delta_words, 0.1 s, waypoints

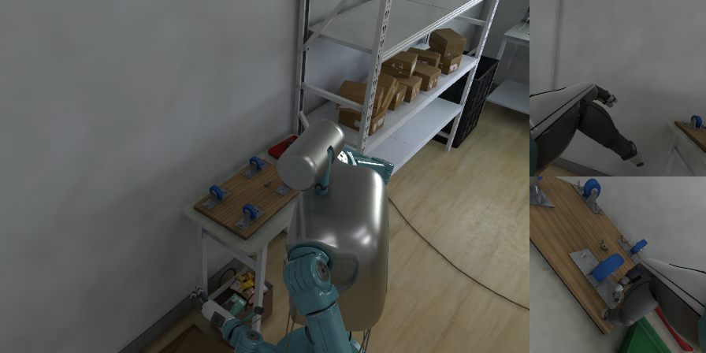R 156 1272 1566, 0 100 0, -90 0 43, 26, tips 15 17 124, 16 73 125, 6 43 74. L -152 1154 835, -12 47 88, 91 40 -9, 96, tips 15 12 123, 21 -106 124, 4 -106 125. Base. Camera 1316, 0 63 78, 100 0 0

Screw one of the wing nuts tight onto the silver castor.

R left 2 down 4 away 15 ccw 32 close 5t501505500i499497499m500500500 L right 0 B500499500
